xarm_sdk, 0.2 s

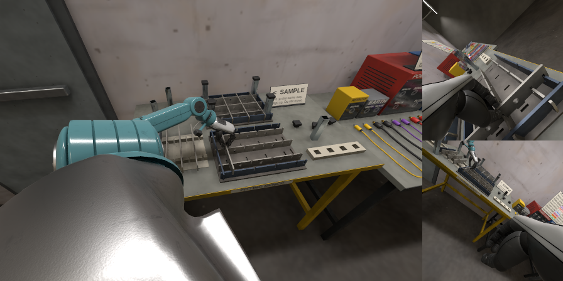R 462 -317 225, 0 1 -100, 50 87 1, 13, tips 15 33 124, 21 61 125, 5 60 125. L 386 508 73, 7 -3 -100, -93 36 -8, 0, tips 16 -39 124, 21 -53 125, 4 -53 126. Base. Head 62 44. Camera 80 72 607, 34 63 -70, 88 -48 0
right.set_servo_cartesian([461.7, -317.3, 225.3, 179.6, 0.0, 150.0])
right.set_gripper_position(117)
right.move_thumb(15.3, 32.5, 124.4)
right.move_index(20.9, 61.2, 125.3)
right.move_middle(4.6, 60.3, 125.0)
left.set_servo_cartesian([385.9, 507.9, 73.2, -175.7, -0.4, -111.1])
left.set_gripper_position(0)
left.move_thumb(15.5, -38.8, 124.0)
left.move_index(21.1, -53.4, 125.4)
left.move_middle(3.7, -53.1, 125.8)
base.move(0.0, 0.0, 0.0)
head.move(61.6, 44.1)

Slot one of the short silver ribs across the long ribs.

right.set_servo_cartesian([461.5, -317.5, 225.3, 179.6, 0.0, 150.0])
right.set_gripper_position(113)
right.move_thumb(14.5, 32.8, 124.5)
right.move_index(20.2, 60.6, 125.3)
left.set_servo_cartesian([385.5, 507.0, 73.2, -175.4, 0.0, -110.6])
left.move_thumb(16.6, -57.6, 116.1)
left.move_index(20.1, -41.7, 120.0)
left.move_middle(4.2, -45.6, 121.4)
base.move(0.0, 0.1, 0.0)
